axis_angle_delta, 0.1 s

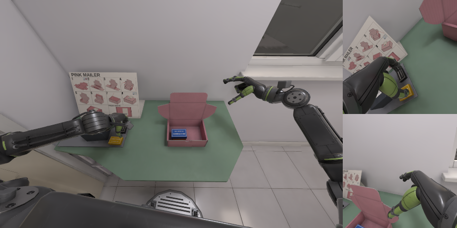R 571 -190 1069, 10 79 -61, 93 14 34, 96, tips 15 -12 123, 24 106 124, 6 106 125, -10 40 66, -21 39 60. L 392 312 905, 0 10 -99, -99 -11 -1, 63, tips 15 -8 124, 24 -86 125, 7 -86 125, -10 -41 66, -21 -40 59. Base. Head 9 49. Camera 100 12 1404, 65 10 -75, 15 -99 0

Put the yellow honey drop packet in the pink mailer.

right position: 0.0 0.0 0.0; rotation: -0.97 0.22 -0.09 0.1; thumb: 0.0 0.0 0.0; index: 0.0 0.0 0.0; middle: 0.0 0.0 0.0; ring: 0.0 0.0 0.1; little: 0.0 0.0 0.0
left position: -1.4 4.9 -0.4; rotation: -0.04 0.10 -0.99 0.5; gripper: 6.4; thumb: 0.0 0.0 0.0; index: 0.0 -0.1 0.0; middle: 0.0 -0.1 0.0; ring: 0.0 0.0 0.0; little: 0.0 0.0 0.0
base: 0.0 0.0 0.0
head: -0.1 0.0
